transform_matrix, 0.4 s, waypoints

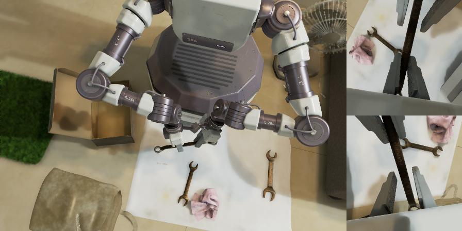R 430 -13 164, 21 26 -94, 88 37 30, 33. L 405 48 163, 43 -33 -84, -88 -37 -30, 15. Camera 740 37 1233, -38 -10 -92, -26 97 0
right matrix: -0.426 0.879 0.213 0.430 0.893 0.370 0.258 -0.013 0.148 0.300 -0.942 0.164; gripper: 0.033
left matrix: 0.213 -0.879 0.426 0.405 -0.869 -0.370 -0.328 0.048 0.447 -0.300 -0.843 0.163; gripper: 0.015

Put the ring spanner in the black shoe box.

right matrix: -0.433 0.877 0.211 0.430 0.889 0.377 0.260 -0.013 0.148 0.300 -0.942 0.162; gripper: 0.000
left matrix: 0.213 -0.879 0.428 0.405 -0.868 -0.371 -0.331 0.048 0.450 -0.301 -0.841 0.164; gripper: 0.000
